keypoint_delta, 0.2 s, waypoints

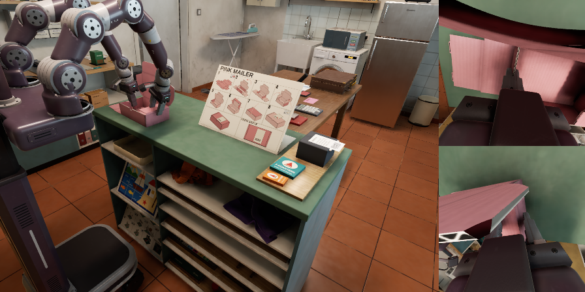R -278 478 1158, -30 92 26, 67 40 -62, 47. L -425 511 1298, 11 98 14, 78 0 -63, 2. Base. Camera 551, 2 50 87, 100 -4 0

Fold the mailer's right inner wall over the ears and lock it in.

R480507520526525475539502464 L500511502494500500501500494 B500500500
